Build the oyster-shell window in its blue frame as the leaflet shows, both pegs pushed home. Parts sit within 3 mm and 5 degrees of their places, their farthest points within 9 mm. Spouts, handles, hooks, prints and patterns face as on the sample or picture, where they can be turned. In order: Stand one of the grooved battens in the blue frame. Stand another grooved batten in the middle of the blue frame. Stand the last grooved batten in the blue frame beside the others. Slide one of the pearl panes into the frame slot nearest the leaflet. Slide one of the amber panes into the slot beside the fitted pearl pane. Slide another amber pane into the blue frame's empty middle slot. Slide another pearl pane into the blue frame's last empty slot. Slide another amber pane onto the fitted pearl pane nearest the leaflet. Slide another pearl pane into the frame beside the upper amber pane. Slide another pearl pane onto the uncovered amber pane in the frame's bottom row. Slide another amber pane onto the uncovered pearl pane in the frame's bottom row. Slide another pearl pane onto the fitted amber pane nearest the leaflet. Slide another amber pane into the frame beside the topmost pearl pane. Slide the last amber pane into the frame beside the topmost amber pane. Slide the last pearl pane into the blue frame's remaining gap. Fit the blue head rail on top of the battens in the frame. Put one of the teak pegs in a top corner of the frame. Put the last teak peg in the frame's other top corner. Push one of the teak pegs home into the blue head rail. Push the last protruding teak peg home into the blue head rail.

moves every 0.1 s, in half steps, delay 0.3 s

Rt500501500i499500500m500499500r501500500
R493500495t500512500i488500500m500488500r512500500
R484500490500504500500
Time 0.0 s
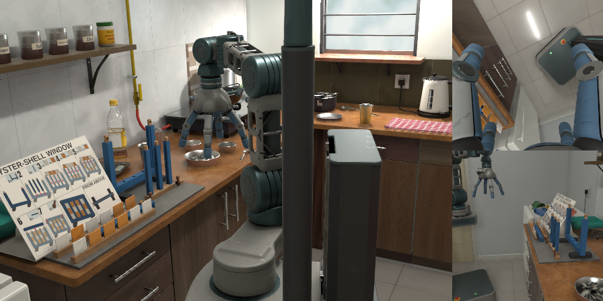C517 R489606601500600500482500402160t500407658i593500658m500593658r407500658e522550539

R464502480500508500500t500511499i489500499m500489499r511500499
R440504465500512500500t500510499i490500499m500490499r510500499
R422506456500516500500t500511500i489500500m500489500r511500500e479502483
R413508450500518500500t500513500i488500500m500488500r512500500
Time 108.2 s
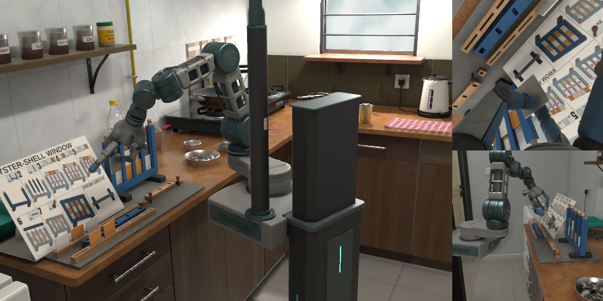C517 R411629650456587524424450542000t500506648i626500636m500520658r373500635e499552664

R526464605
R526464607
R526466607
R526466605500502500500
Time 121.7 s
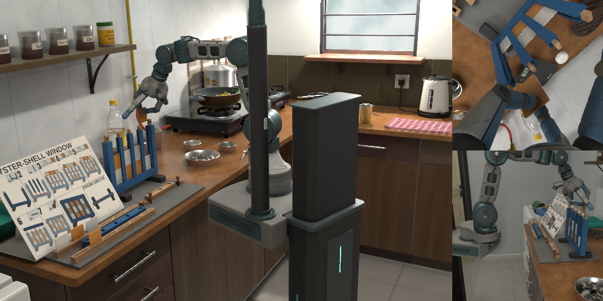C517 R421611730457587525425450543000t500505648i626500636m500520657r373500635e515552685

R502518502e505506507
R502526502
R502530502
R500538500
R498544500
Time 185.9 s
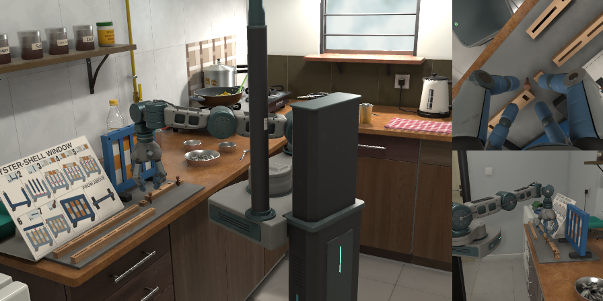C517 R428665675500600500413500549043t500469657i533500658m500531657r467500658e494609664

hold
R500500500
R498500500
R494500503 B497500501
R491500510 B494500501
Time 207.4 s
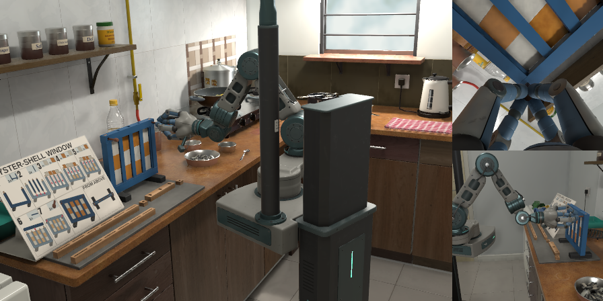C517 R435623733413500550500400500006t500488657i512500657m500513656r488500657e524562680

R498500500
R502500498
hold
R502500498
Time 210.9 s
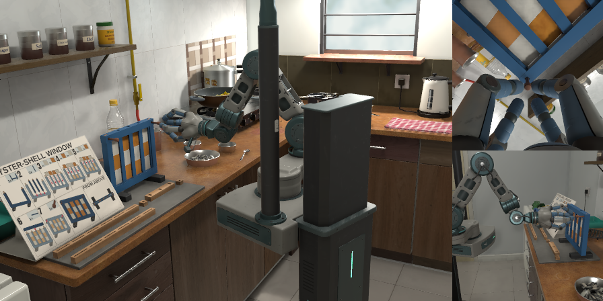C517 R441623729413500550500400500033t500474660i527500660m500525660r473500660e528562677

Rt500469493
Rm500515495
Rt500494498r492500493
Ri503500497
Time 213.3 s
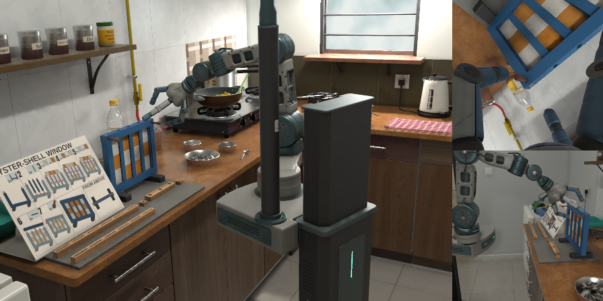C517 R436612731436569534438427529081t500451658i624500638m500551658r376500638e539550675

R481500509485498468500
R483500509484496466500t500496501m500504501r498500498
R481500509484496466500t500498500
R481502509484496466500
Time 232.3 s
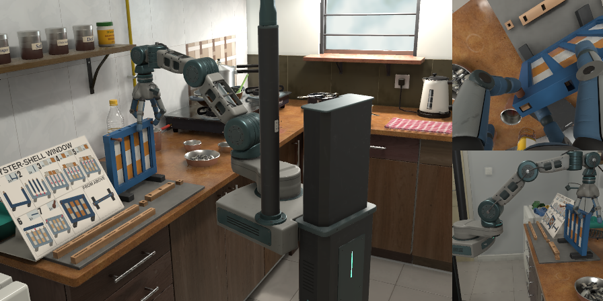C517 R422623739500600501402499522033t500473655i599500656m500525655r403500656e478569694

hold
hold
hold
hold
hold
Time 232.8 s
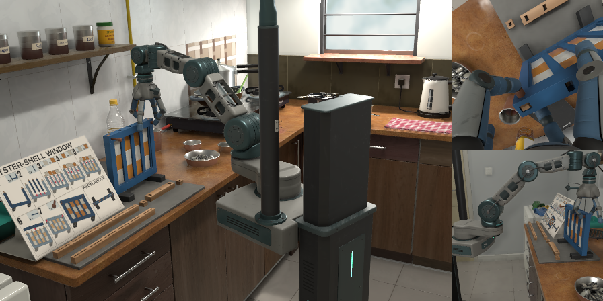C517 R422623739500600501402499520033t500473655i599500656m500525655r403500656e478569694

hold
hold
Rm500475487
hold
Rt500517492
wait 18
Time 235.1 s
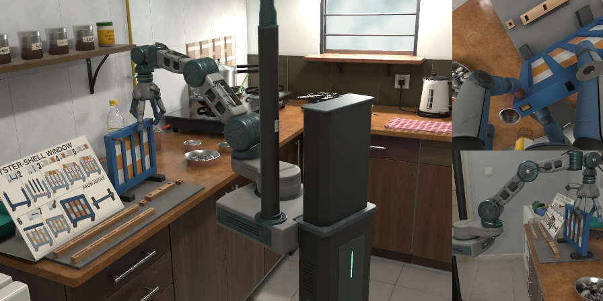C517 R422623739500600501402499520033t500473655i599500656m500525655r403500656e478569694

hold
hold
hold
hold
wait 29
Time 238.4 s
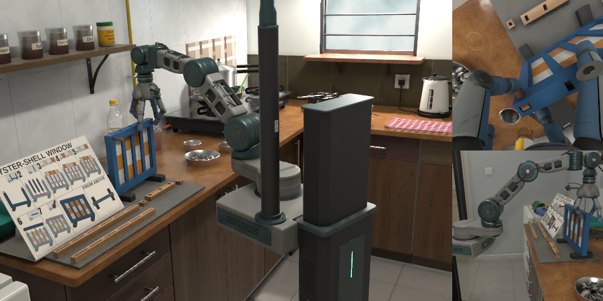C517 R422623739500600501402499520033t500473655i599500656m500525655r403500656e478569694

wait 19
Rt500517492
hold
hold
hold
Rt500513494m500481491
Rt500505498m500493497
Rt500499500m500501500
Rt500497500m500503500
Rt500495500m500504500
Rt500481501i512500493m500519501r488500493
Rt500482502i515500491m500519502r485500492
Rt500487502i515500491r481500488
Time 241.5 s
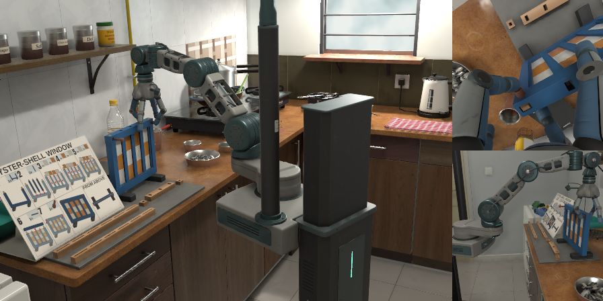C517 R422623739500600501402499520039t500470655i599500656m500529655r403500656e478570694

Ri514500490r485500489
Ri511500491r489500491
R500496500r493500495
R500486500i505500495r497500498
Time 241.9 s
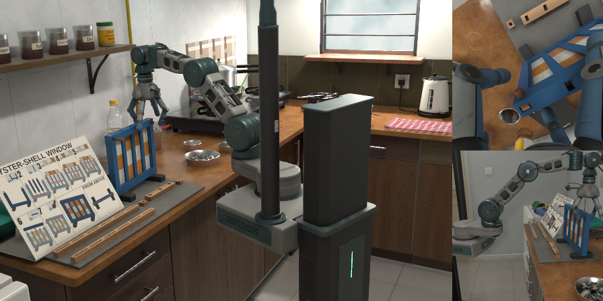C517 R422623739500600501402500520075t500453657i615500646m500546657r384500645e478570694

R500474498r497500498
R497458494
R493450485500502500500
R483466458500508498500
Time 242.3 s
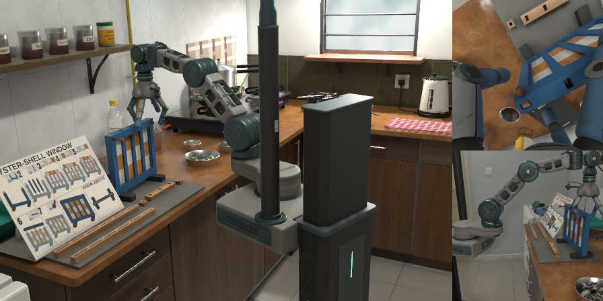C517 R422620739499600501402499520076t500452657i623500639m500547657r378500639e477570694

R472486432500514498500
R468496418500516500500
R468498418500518500500
R468500418498518500500
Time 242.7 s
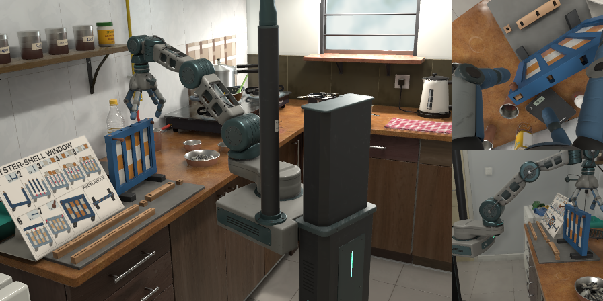C517 R419613731500600500403500525076t500452657i624500638m500547657r376500638e474569689

R466502416498516500500e495484460
R468500416500516500500
R470500420500516500500
R468500418500516500500
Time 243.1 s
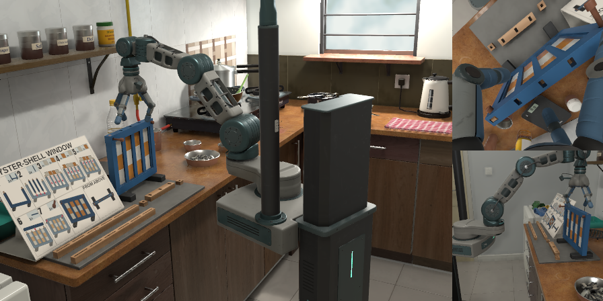C517 R412613713500600500407500538076t500452657i624500638m500547657r376500638e474564680

R466500418500516500500
R469500422498514500500
R472502428498514500500
R479508449500510500500
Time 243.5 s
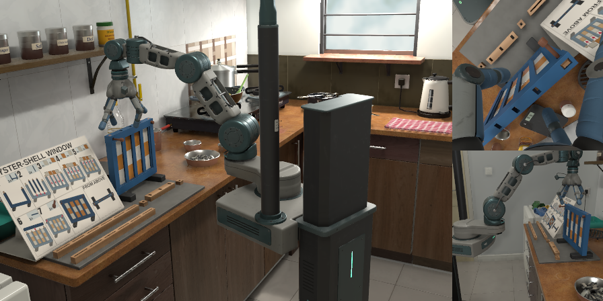C517 R405613695500600501413500549076t500452657i624500638m500547657r376500638e472562672

R490514473
R497510494500502500500
R500504498
hold
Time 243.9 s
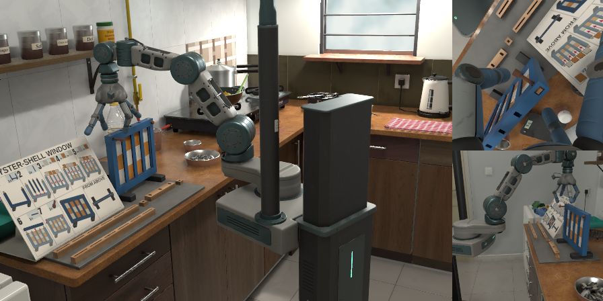C517 R401614684500600500416500555076t500452657i624500638m500547657r376500638e469561666

hold
hold
hold
R502506500
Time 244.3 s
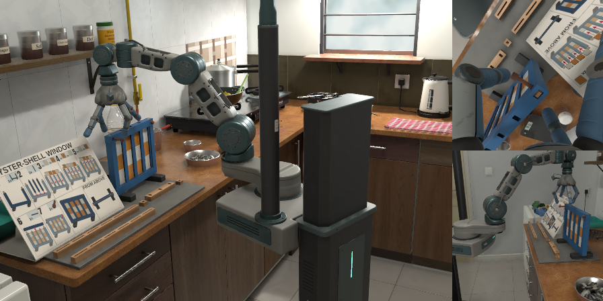C517 R401615684500600500417500555076t500452657i624500638m500547657r376500638e470561666

R502514500
R502522500500498500500
R502526500e507496493
R502524500e505496493
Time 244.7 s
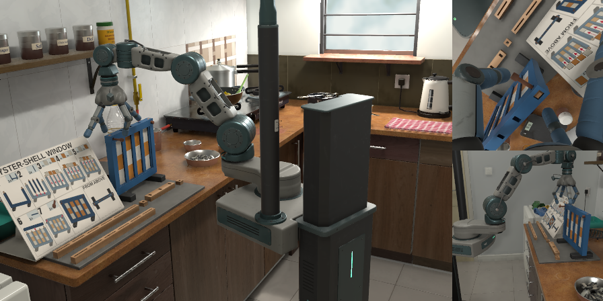C517 R401616684500600500417500555076t500452657i624500638m500547657r376500638e470561667

R500518498e504500497
R500512502
hold
hold
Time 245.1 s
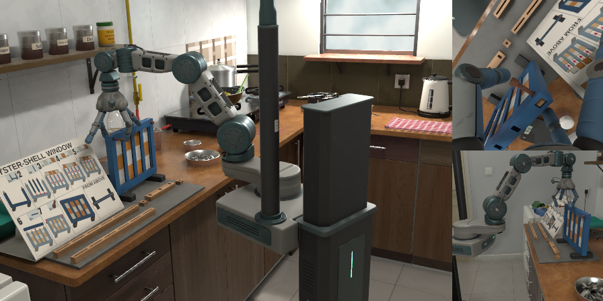C517 R401621683500600500416500554076t500452657i624500638m500547657r376500638e471561666

hold
Rt500505500m500496500
R502498498500502500500
Rt500505500m500496500
Rt500505500m500496500
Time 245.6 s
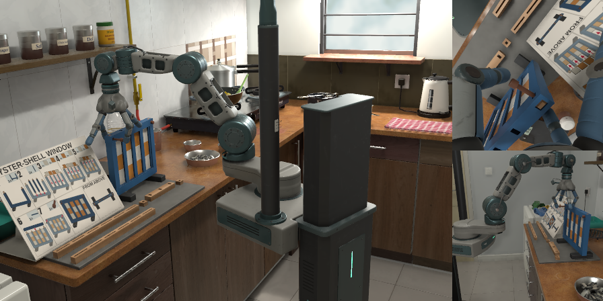C517 R401622684500600500416500554074t500453657i624500638m500547657r376500638e471561666

R496500501t500505500m500496500
R494502503500502500500t500502500m500498500
R492502503500506502500t500509497i498500502m500487497r502500502
R492502503500506502500t500518493i495500504m500475491r505500504
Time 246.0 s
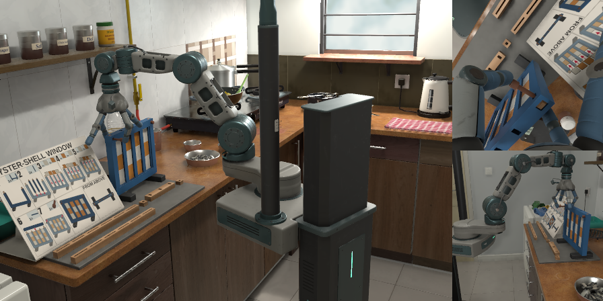C517 R401622684500600500417500555066t500458658i624500638m500543657r376500638e471561666

R493502505500506500500t500526490i493500506m500468487r507500506
R491502506500508500500t500524491i493500506r507500506
R491500506500508500500t500524491i493500505m500470487r507500505
R492500503500508502500t500521493i493500505r507500505
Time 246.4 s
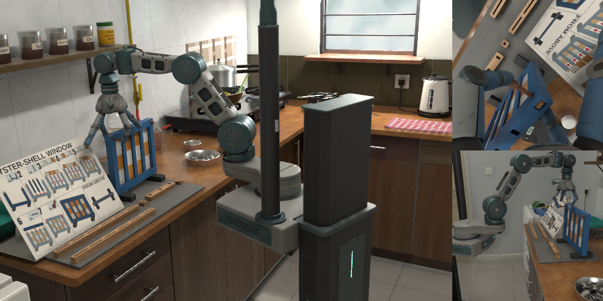C517 R400622684500600500419500558059t500460656i620500642m500538656r380500642e470562666

R492500503500510502500t500518493i493500505m500474488r507500505
R492500503500510500500t500519493i493500505m500473488r507500505
R492500503500508500500i493500505m500474488r507500505
R494500503500508500500i494500503r506500504
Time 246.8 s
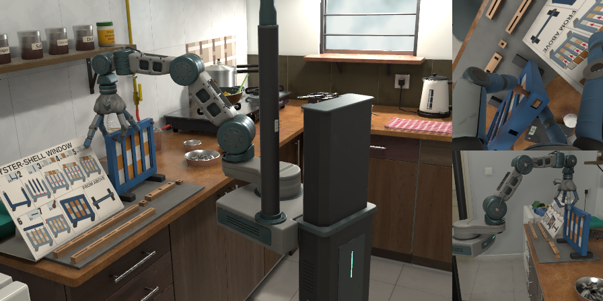C517 R399623684500600500422500562045t500467655i612500648m500532655r388500648e468562666

R496500503i498500501m500476489r503500502
Rt500516494r500500499
Ri497500502r499500499
Rr501500500
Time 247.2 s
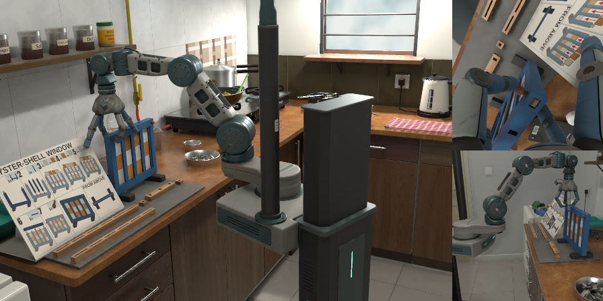C517 R397623685500600500425500566040t500469654i604500653m500529654r395500653e467563666

Rt500518493i497500501m500475488r505500502
Ri499500500m500474488
Rr505500503
Ri497500501m500474487r504500502
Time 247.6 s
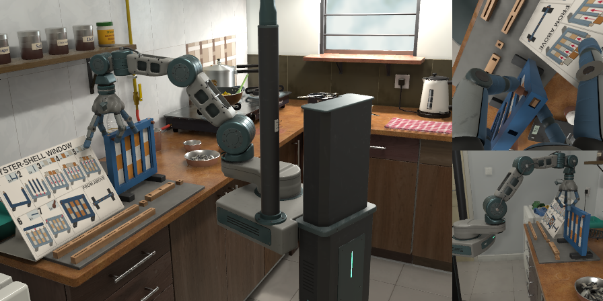C517 R397623685500600500425500566040t500470654i602500654m500529655r396500653e467563666

Rt500515494i496500502
Rt500515494i496500502m500474487
hold
hold
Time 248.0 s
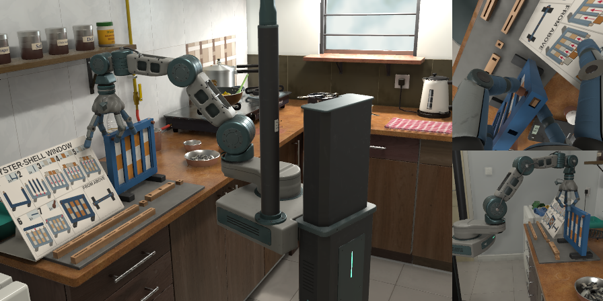C517 R397623685500600500425500566038t500472654i600500655m500529655r402500656e467563666

R502500500500502500500
R502500500500504500500
Rm500474487
R500500498500504500500
hold
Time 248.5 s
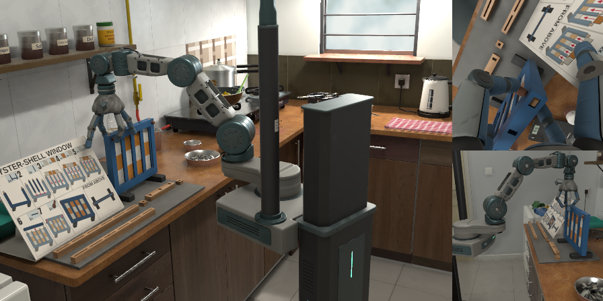C517 R397623685500600500425500566037t500473654i597500656m500529655r403500656e467563666

hold
hold
hold
hold
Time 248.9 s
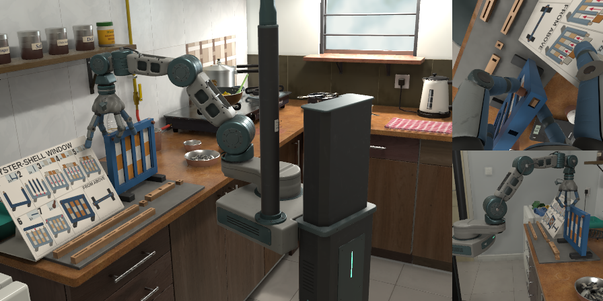C517 R397623685500600500426500568037t500472654i597500656m500528655r403500656e467563666

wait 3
Rt500516494m500472486
hold
hold
Rt500516493m500473486
hold
hold
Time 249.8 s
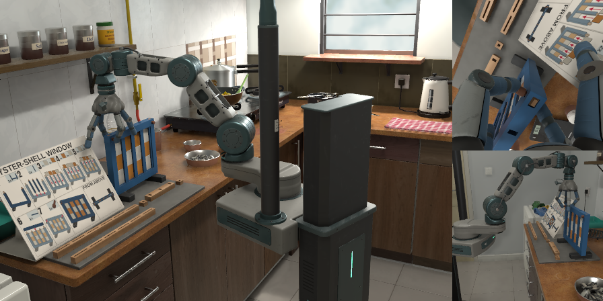C517 R397623685500600500426500568035t500473655i597500656m500527655r403500656e467563666

R500500500500502500500
R500500500500504500500
hold
R500498500500504500500
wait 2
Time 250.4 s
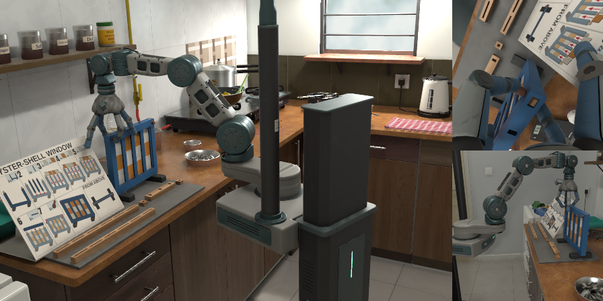C517 R397623685500600500427500568035t500473655i597500656m500527655r403500656e467563666

hold
hold
hold
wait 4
Rt500517492m500473486
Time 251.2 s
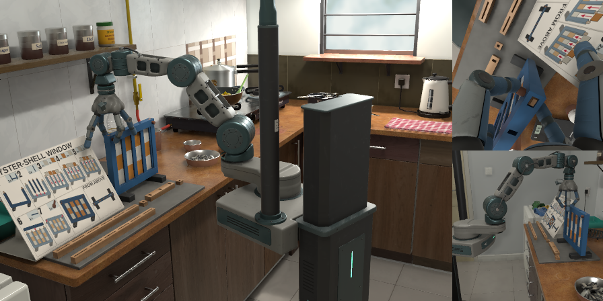C517 R397623685500600500428500569034t500473655i597500656m500526654r403500656e467563666

hold
Rt500514494m500478489
Rt500505498m500491496
R502500500t500499500m500501500
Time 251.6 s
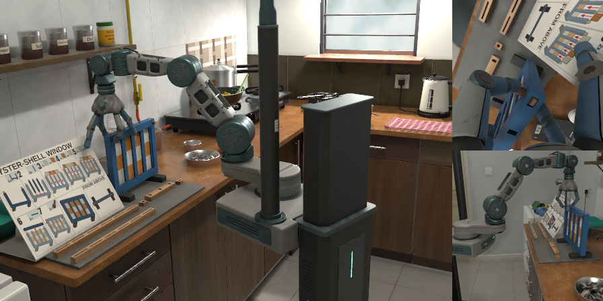C517 R397623685500600500428500569033t500474655i597500656m500526655r403500656e467563666

Rt500497500m500503500
Rt500495500m500504500
Rt500481501i512500493m500518501r488500493
Rt500481502i515500491m500522502r482500490
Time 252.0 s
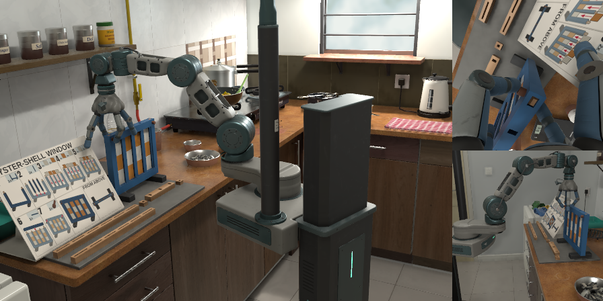C517 R397623685500600500428500569038t500472655i597500656m500529655r403500656e467563666

Ri518500489m500516502r482500489
Rt500494501i514500491r484500489
Ri511500492
R500498500i508500493r494500494
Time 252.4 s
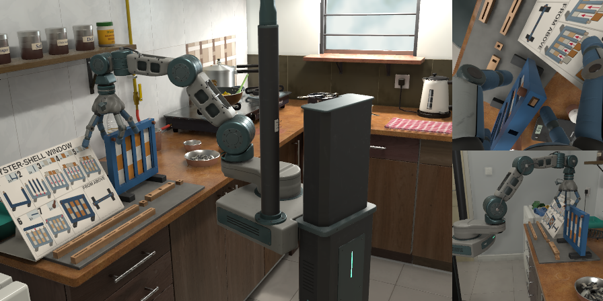C517 R397623685500600500428500569075t500453657i611500648m500547657r387500648e467563666

R500488500t500499500r496500496
R500476500
R508458497i502500498e503502508
R517446495500496500500r499500499
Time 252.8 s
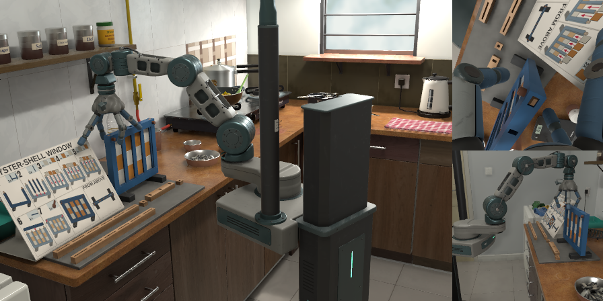C517 R397622685500600500428500569079t500451657i622500640m500549657r378500640e467563666

R547454490500490500500
R575472477500484500500
R593482472500480500500
R595486476500480498500e597458484
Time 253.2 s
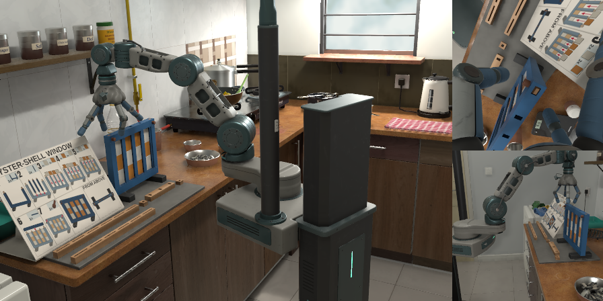C517 R401612684499600500426499567079t500451657i624500638m500549657r376500639e471561666

R589490475500480498500e589466477
R583490472500482498500e581476476
R564490481500486498500
R541494489500492498500
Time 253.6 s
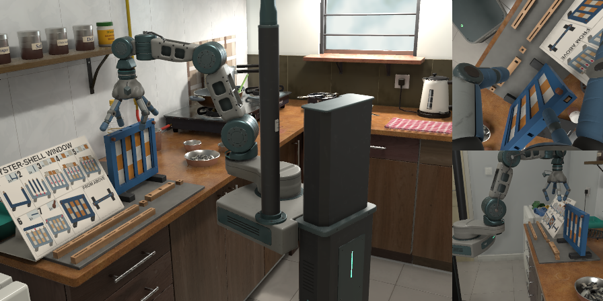C517 R421609678499600500417499556079t500451657i624500638m500549657r376500638e492552663

R519500495
R506500497
hold
hold
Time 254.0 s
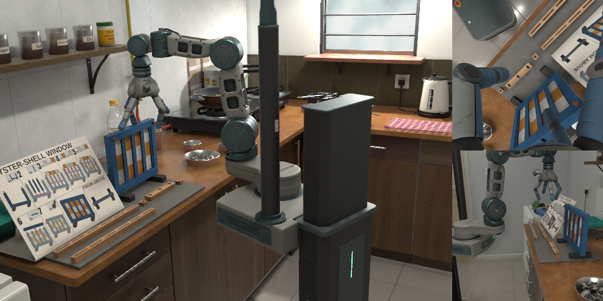C517 R431608675499600500413499550079t500451657i624500638m500549657r376500638e502550661

hold
hold
hold
hold
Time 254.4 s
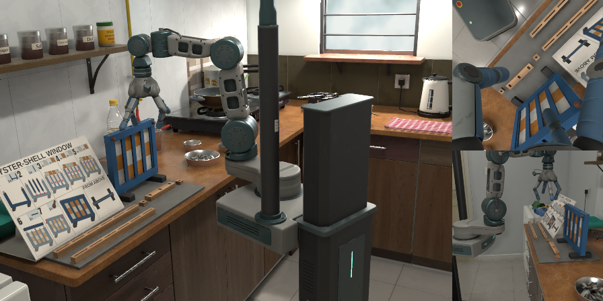C517 R431608675500600500413500550079t500451657i624500638m500549657r376500638e501550661

hold
hold
hold
hold
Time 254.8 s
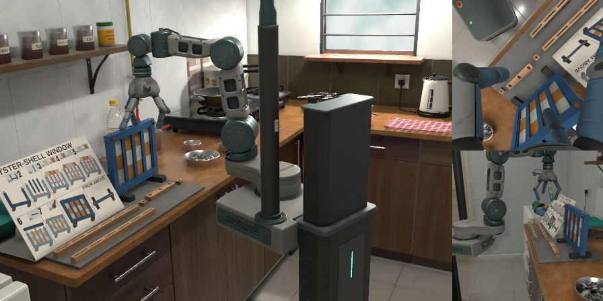C517 R431608675500600500413500550079t500451657i624500638m500549657r376500638e501550661

hold
hold
hold
hold
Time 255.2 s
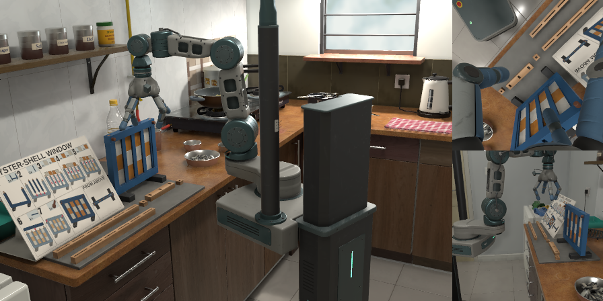C517 R431608675500600500413500550079t500451657i624500638m500549657r376500638e501550661

done
